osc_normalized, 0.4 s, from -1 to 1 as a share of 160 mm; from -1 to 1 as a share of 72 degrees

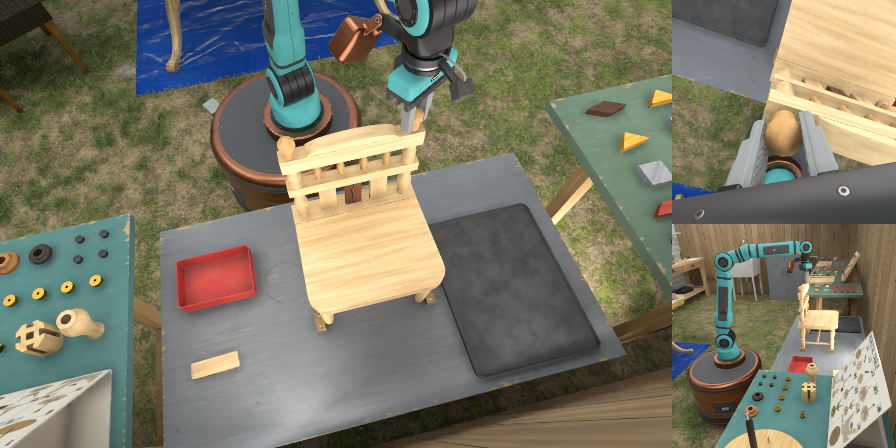R 476 -501 433, 0 0 -100, -57 -82 0, 29. Base. Camera 460 -1000 970, -13 45 -88, 98 18 -6

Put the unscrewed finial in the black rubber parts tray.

[-0.002, -0.003, 0.007, 0.002, 0.001, 0.650, 1.00, 0.000, 0.000, 0.000]
